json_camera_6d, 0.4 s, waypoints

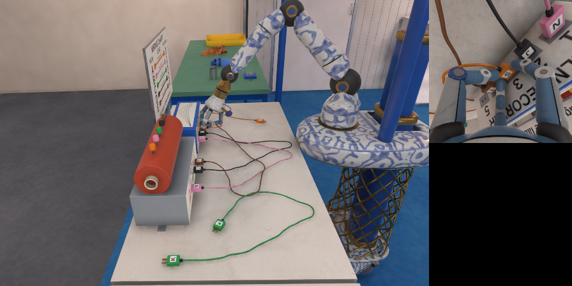R -40 -76 1325, -40 83 39, -90 -28 -34, 27, tips 0 -11 134, 28 14 147, -19 11 146. Base. Camera 1500, -4 -86 -50
{"arm": {"position": [-0.040, -0.076, 1.325], "rotation": [0.169, 0.482, -0.860, -0.899, -0.283, -0.335], "gripper": 0.027, "thumb": [0.000, -0.011, 0.134], "index": [0.028, 0.014, 0.147], "middle": [-0.019, 0.011, 0.146]}, "base": [0.000, 0.000, 0.000]}

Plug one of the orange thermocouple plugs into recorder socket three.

{"arm": {"position": [-0.024, -0.094, 1.313], "rotation": [0.210, 0.477, -0.853, -0.892, -0.265, -0.367], "gripper": 0.032, "thumb": [0.000, -0.011, 0.134], "index": [0.028, 0.014, 0.146], "middle": [-0.027, 0.013, 0.144]}, "base": [0.000, 0.000, 0.000]}
